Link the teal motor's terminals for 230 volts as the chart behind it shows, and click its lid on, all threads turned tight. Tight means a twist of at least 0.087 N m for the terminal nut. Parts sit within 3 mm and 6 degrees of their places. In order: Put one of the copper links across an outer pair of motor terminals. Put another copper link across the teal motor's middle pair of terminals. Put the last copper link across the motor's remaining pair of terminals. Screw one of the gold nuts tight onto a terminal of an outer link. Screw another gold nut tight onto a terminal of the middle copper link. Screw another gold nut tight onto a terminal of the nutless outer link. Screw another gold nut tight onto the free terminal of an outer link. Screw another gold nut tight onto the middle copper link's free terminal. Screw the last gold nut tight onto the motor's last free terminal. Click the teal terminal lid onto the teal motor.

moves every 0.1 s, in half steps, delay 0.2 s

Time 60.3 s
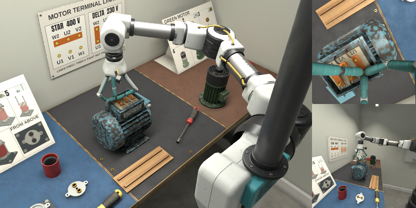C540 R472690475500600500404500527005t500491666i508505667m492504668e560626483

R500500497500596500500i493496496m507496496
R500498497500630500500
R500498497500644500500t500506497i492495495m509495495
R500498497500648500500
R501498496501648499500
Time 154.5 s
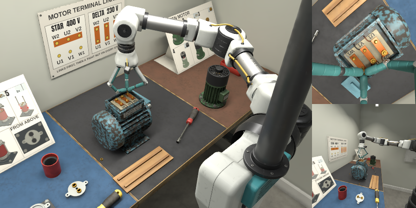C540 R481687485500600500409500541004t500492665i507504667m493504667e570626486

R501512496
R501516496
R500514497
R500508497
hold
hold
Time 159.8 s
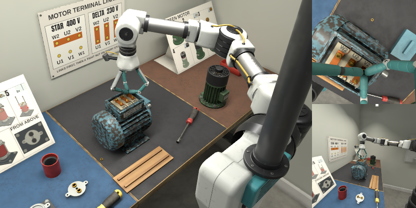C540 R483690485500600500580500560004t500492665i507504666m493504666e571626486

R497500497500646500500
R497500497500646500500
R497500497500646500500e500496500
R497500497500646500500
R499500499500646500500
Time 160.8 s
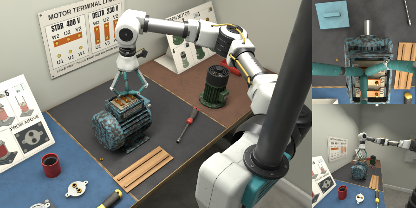C540 R482690484499600500502500400004t500492666i507504667m493504667e571626486

R500500500499638499500
R500500500500596500500
R501500499500550500500
R501500499
hold
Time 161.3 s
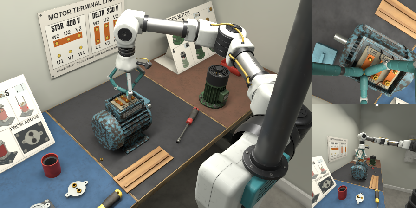C540 R482690484500600500421500439004t500492666i507504667m493504667e570625486

hold
R500498497
hold
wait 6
R500498497500492500500t500504498i493495495m506494496
R501498499500452500500t500502499i497497498m503497498
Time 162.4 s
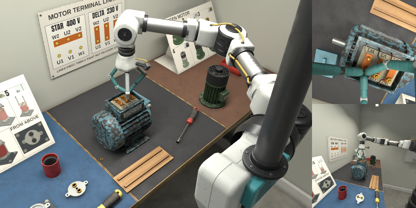C540 R482690484500600500419500442004t500492666i507504667m493504667e570625486

R501500499500406500500t500499500i500500501m501500500
R501500499500372500500i501501500m499501500
R501500499500358500500t500498500i502501500m498501500
R503500497500354500500t500497500i502501499m497501500
R503500497500354500500t500497500i502501500m498501500
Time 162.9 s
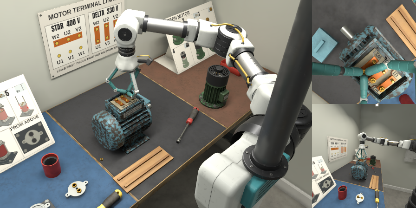C540 R482690484500600500472500404006t500491666i509506667m492504667e571626486

R501498496500354500500t500499500
R500498497500354500500i501500500
R500498497500354500500t500499501i501500500m498501500
R500498497500354500500e500498500
R500496497500354500500
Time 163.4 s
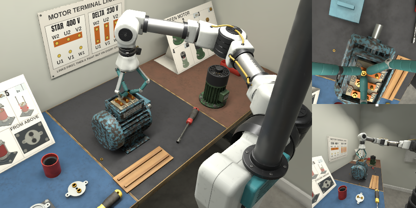C540 R482691484500600500573500431011t500488666i511506667m489505667e571627486

R500496497500354500500t500499501m500501501
R500498497500354500500
R500498497500354500500
R499498499500354500500
R500498497500356500500
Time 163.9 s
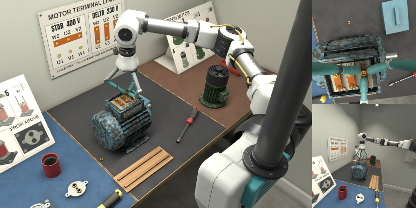C540 R482691484500600500594500534014t500486667i511506667m488507668e571627486

R499498499500356500500
R500496497500354500500
R499496499500354500500i501501501
R500498497500354500500e500498500
R500498497500354500500
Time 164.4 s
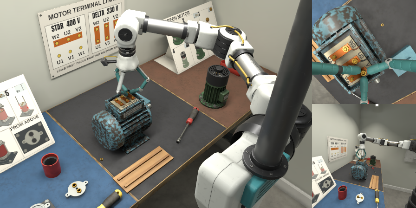C540 R482691485500600500513500599014t500486668i511506667m488507668e571628486

R500498497500354500500
R499498496500354500500
R499498496500362500500t500503500i497498500m503498500
R499498496500398500500t500505500i495497500m504497500
R500496497500440500500t500505500m505497500
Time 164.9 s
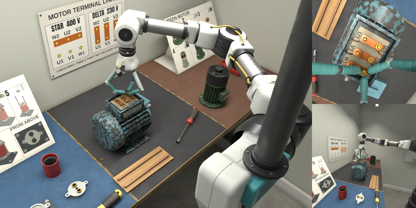C540 R482691485500600500413500550011t500488668i510506668m490506668e571627486

R500498497500474500500t500499500i495497500m505497500
Rt500502498i497498498m503499498
Rt500505496i494497495m505497495
Rt500508495i492495493m508496493
R500498497m508496495
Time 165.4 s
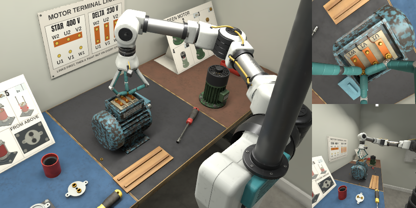C540 R482691484500600500406500534005t500490666i508505668m492504668e571628486

R500498497501508499500t500505498i492495495
R500498497501548499500
R501498499500596500500
R501498499500630500500
R501498499500644500500e507498501
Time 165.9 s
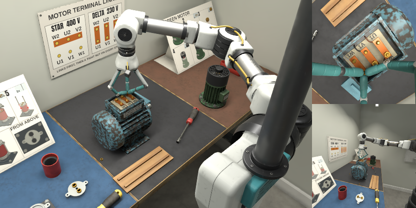C540 R482691485500600500417500556004t500492665i507505667m492504667e570628486

R501498499500646500500
R500498497501648501500
R500498497501648501500
R500498497501648501500
R500498497500646500500
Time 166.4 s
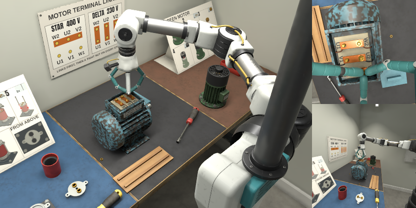C540 R482691485500600500511500599004t500492665i507505667m492504667e571627486

R500498497500646500500
R500498497500648500500e503496500
R500498497500648500500
R499498496500648500500
R499498496500648500500
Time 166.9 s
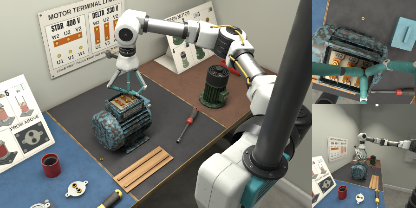C540 R482691484500600500594500534004t500492665i507505667m492504667e571627486

R499498496500648500500
R499498496500646500500i493494496m509497495
R500498497500646500500
R499498499500646500500
R499500499500648500500e500496500
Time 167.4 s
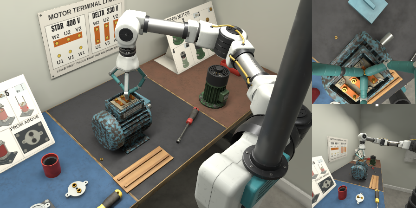C540 R482691484500600500573500431004t500492665i507505667m492504667e571627486

R499500499500648500500
R499500499500648500500
R499500499500648500500
R499498499499648499500
R499498499499638499500
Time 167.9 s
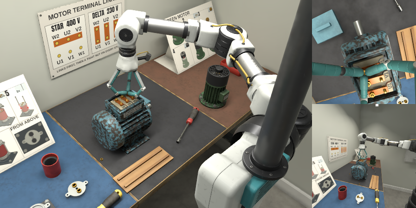C540 R482691484499600500460500408004t500493665i507505667m493504667e571626486

R499500499500598500500
hold
hold
hold
hold
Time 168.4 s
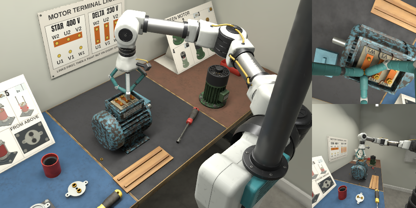C540 R482691484499600500419500442004t500492665i507505667m493504667e571626486

R500498497499452499500t500504498i495495497m506497496
R500498497499402499500t500501499i498498499m502499499
R500498497500366500500t500499500i501500500m499500500e500498500
R501498499500358500500t500498500i501501500m499501500
R503498497500356500500t500498500i502501500m498502500
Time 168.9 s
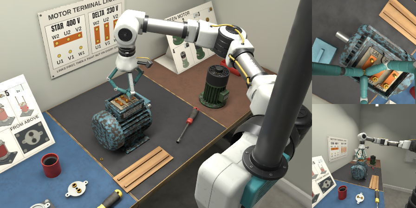C540 R482691484500600500462500408005t500492665i508505667m492504667e571626486

R503498497500354500500t500497500i502501500m497502500
R500498497500354500500i503501500
R500498497501354501500m498501500
R500498497501354501500t500499501
R500498497500354500500t500498501
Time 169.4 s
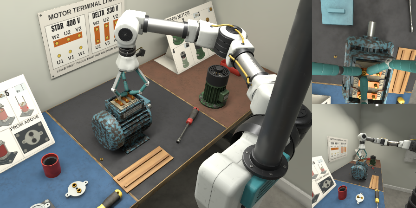C540 R482691484500600500556500417012t500489665i511507667m489506667e571626486

R500496497500354500500t500498501
R500496497500354500500t500499501
R500498497500354500500e503498500
R501498499500354500500
R500496497500354500500
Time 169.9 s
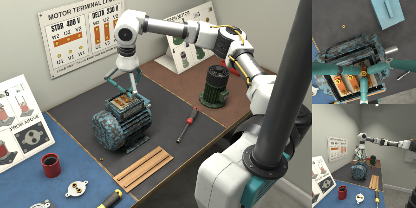C540 R482691484500600500599500512014t500487667i512507667m489507667e571627486

R500498497500354500500
R500498497500354500500
R500498497500356500500
R497496497500356500500
R497496497500354500500
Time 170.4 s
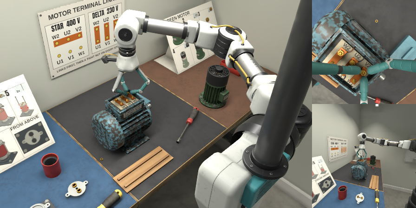C540 R482691485500600500535500594014t500487667i512507667m489507667e571627486

R497498497500354500500
R500498497500354500500
R500498497500354500500
R500498497500362500500t500502500i498498500m502499500e500498500
R500500497500398500500t500505500i496497500m504498500
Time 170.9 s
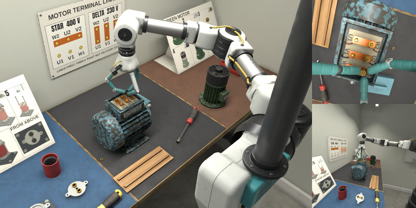C540 R482691485500600500425500566014t500487667i512507667m489507667e570628486

R500498497500440500500
R500498497500474500500t500499500i496498500m504498500
Ri500500499m500500501
Rt500503499i497498498m502499499
Rt500506498i495497497m504498498
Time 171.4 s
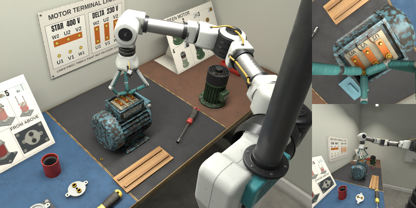C540 R482691485500600500406500534007t500488667i509505668m493505667e570627486

Rm504498497
R500498497500508500500m504497497
R500500497500548500500t500503499
R500500497500596500500t500504498i494496496m505497497
R500500497500630500500i493496496
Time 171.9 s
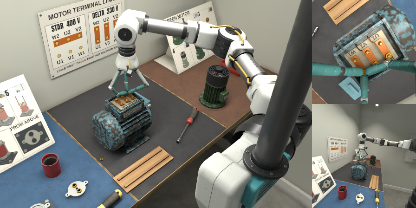C540 R482691485500600500409500541005t500492666i508505667m493505667e570627486

R500500497500644500500t500505497i492495495m507496495
R500500497500648500500
R500500497501648499500
R500498497501648499500e503494500
R500498497503646500500
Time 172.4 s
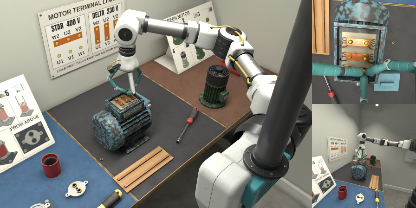C540 R482691485500600500489500599005t500492666i508505667m492504667e570628486

R500498497501646501500
R500498497501648501500
R500498497500648500500
R499498496500648500500
R499498496500648500500
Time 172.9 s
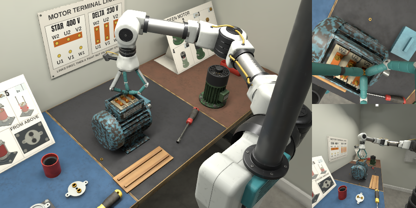C540 R482691485500600500584500554005t500492666i507506667m492504667e571627486

R499498496500648500500
R499498496500646500500i494493495m509497495e500494500
R499498496500646500500
R499498499500646500500
R499498499500648500500
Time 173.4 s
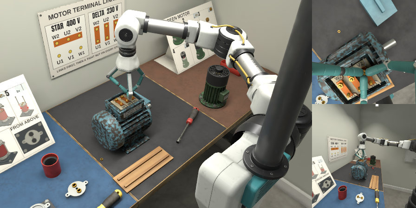C540 R482691484500600500586500449005t500492666i507506667m492504667e571626486

R499498499500648500500
R499498499500648500500
R499498499500648500500
R499498499500648500500
R499498499500648500500
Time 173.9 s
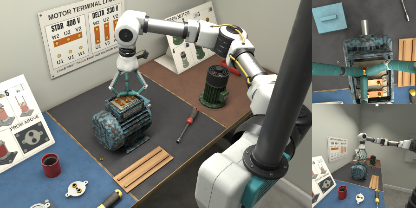C540 R482691484499600500481500402005t500492666i508505667m493505667e571626486

R500498500499638499500e500498500
R501498499499598499500
hold
hold
R500498497500504500500
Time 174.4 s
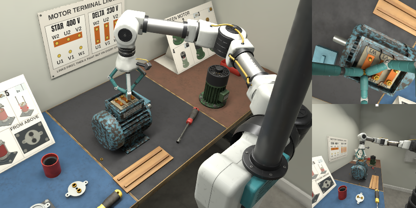C540 R482691484500600500419500442005t500492666i508505667m493505667e570626486

hold
hold
R500498497500450500500t500504498i494495496m506497496
R501496496500402500500t500501500i498498499m502499499
R501496496500366500500t500499500i501500500m500501500
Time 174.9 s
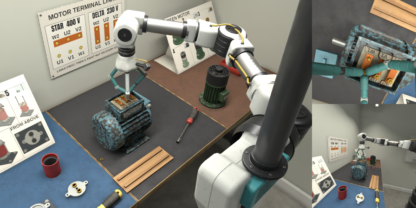C540 R482691484500600500422500437005t500492666i508505667m493504667e570626486

R501496499500358500500t500498500m499501500
R501498499500356500500t500497500i503502500m498502500
R500498497500354500500t500497500i503502500m498501500e503500500
R501498496500354500500m498501500
R501498496500354500500t500498501m498501500
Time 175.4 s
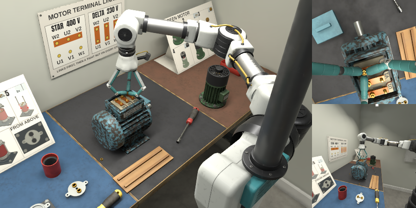C540 R482691484500600500515500401010t500489666i510507667m491506667e571626486

R500498497500354500500
R500498497500354500500t500499501
R500496497500354500500t500499501m499500501
R500496497500354500500
R500498497500354500500
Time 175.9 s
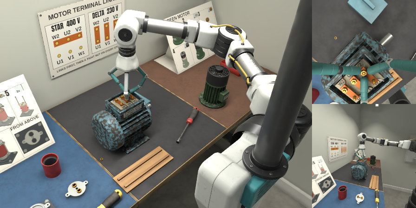C540 R482691484500600500595500469014t500487667i511507667m489507667e571627486

R501498499500354500500
R500498497500354500500
R500498497500354500500e500498500
R499498499500356500500
R499496499500356500500
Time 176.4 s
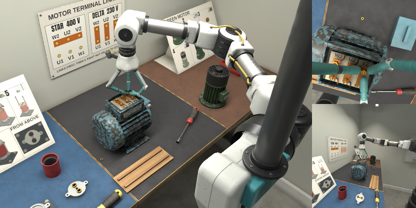C540 R482691485500600500571500570014t500487667i511507667m488507668e571627486

R499498499500354500500
R500498497500354500500
R499498496500354500500
R499496496500354500500
R499498496500354500500
